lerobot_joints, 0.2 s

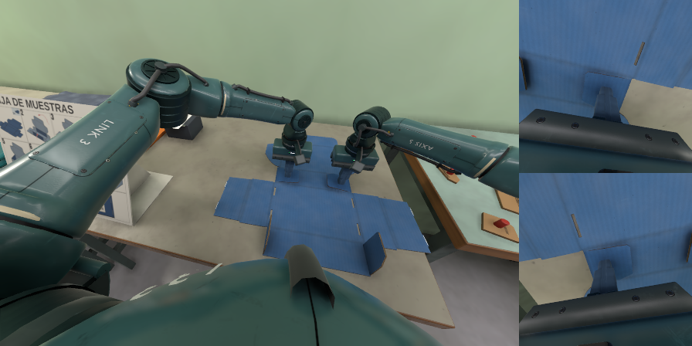R joints 83 33 -90 82 -96 85 -132, 530 -167 22, 0 -1 -100, -3 100 -1, 0. L joints 98 5 -117 67 109 -70 59, 527 7 21, 0 0 -100, -3 100 0, 0. Torso joints 314. Base. Head 12 46. Camera 107 17 443, 68 14 -72, 21 -98 0
{"right_j1.pos": 82.9, "right_j2.pos": 32.7, "right_j3.pos": -90.0, "right_j4.pos": 81.7, "right_j5.pos": -95.6, "right_j6.pos": 85.5, "right_j7.pos": -132.4, "right_grip.pos": 0, "left_j1.pos": 98.5, "left_j2.pos": 4.5, "left_j3.pos": -117.0, "left_j4.pos": 67.2, "left_j5.pos": 109.3, "left_j6.pos": -69.8, "left_j7.pos": 58.6, "left_grip.pos": 0, "t1.pos": 314.4, "forward.pos": 0.0, "left.pos": 0.0, "turn_left.pos": 0.0, "pan.pos": 12.0, "tilt.pos": 46.1}

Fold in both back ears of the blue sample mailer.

{"right_j1.pos": 82.3, "right_j2.pos": 32.7, "right_j3.pos": -90.3, "right_j4.pos": 81.5, "right_j5.pos": -96.0, "right_j6.pos": 84.8, "right_j7.pos": -132.6, "right_grip.pos": 0, "left_j1.pos": 101.3, "left_j2.pos": 5.7, "left_j3.pos": -115.3, "left_j4.pos": 68.8, "left_j5.pos": 110.5, "left_j6.pos": -72.4, "left_j7.pos": 58.4, "left_grip.pos": 0, "t1.pos": 314.0, "forward.pos": 0.0, "left.pos": 0.0, "turn_left.pos": 0.0, "pan.pos": 12.0, "tilt.pos": 46.1}
